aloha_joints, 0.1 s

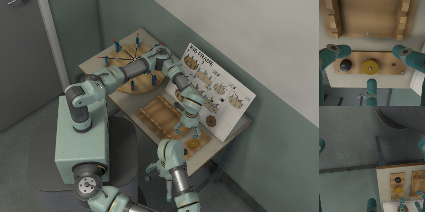R joints 93 35 -71 136 -119 129 147, 327 -132 225, 0 0 -100, 0 100 0, 142, tips 0 -82 147, 71 41 147, -71 41 147. L joints 79 38 -84 109 -135 113 102, 466 163 81, 0 0 -100, 37 93 0, 71, tips 0 43 146, 37 -22 146, -37 -22 147. Torso joints 323. Base. Camera 189 -698 1592, 9 55 -83, 100 -9 4
[1.384, 0.655, -1.467, 1.904, -2.359, 1.966, 1.787, 0.50, 0.000, 0.043, 0.146, 0.037, -0.022, 0.146, -0.037, -0.022, 0.147, 1.626, 0.605, -1.240, 2.366, -2.083, 2.245, 2.567, 1.00, 0.000, -0.082, 0.147, 0.071, 0.041, 0.147, -0.071, 0.041, 0.147, 0.323, 0.000, 0.000, 0.000]

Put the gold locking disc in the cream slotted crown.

[1.378, 0.537, -1.505, 1.775, -2.364, 1.910, 1.664, 0.50, 0.000, 0.043, 0.146, 0.037, -0.022, 0.147, -0.037, -0.022, 0.147, 1.626, 0.604, -1.239, 2.367, -2.082, 2.245, 2.569, 1.00, 0.000, -0.082, 0.147, 0.071, 0.041, 0.147, -0.071, 0.041, 0.147, 0.323, 0.000, 0.000, 0.000]
